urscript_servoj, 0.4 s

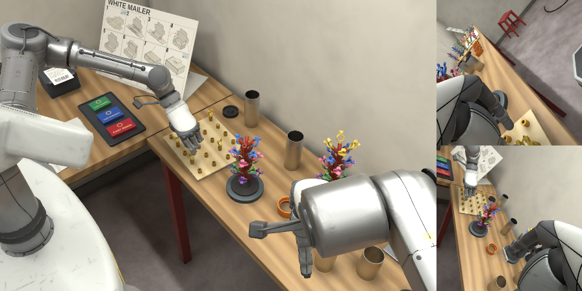R joints 80 96 -49 133 -71 64 -161, 388 -196 389, 0 0 -100, 71 70 0, 104, tips 9 -10 133, 25 112 135, 7 113 135, -11 113 131. L joints 57 84 -73 112 124 -45 -81, 534 338 82, 18 -6 -98, 13 99 -3, 12, tips 15 -31 135, 16 -71 135, 7 -47 80, -11 -43 71. Torso joints 721. Base. Camera 69 -405 960, 43 56 -71, 77 -64 -3
servoj([1.4034, 1.6682, -0.8536, 2.3272, -1.2403, 1.1110, -2.8149]) # right
rq_move(0) # right
set_thumb([0.009, -0.010, 0.133]) # right
set_index([0.025, 0.112, 0.135]) # right
set_middle([0.007, 0.113, 0.135]) # right
set_ring([-0.011, 0.113, 0.131]) # right
servoj([0.9964, 1.4629, -1.2731, 1.9465, 2.1665, -0.7909, -1.4110]) # left
rq_move(225) # left
set_thumb([0.015, -0.031, 0.135]) # left
set_index([0.016, -0.071, 0.135]) # left
set_middle([0.007, -0.047, 0.080]) # left
set_ring([-0.011, -0.043, 0.071]) # left
set_torso([0.721])
set_base([0.000, 0.000, 0.0000])

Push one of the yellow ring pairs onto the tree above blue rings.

servoj([0.9523, 1.4236, -1.2809, 1.9159, 2.1405, -0.7608, -1.4365]) # left
rq_move(226) # left
set_thumb([0.015, -0.030, 0.135]) # left
set_index([0.016, -0.070, 0.135]) # left
set_ring([-0.011, -0.043, 0.070]) # left
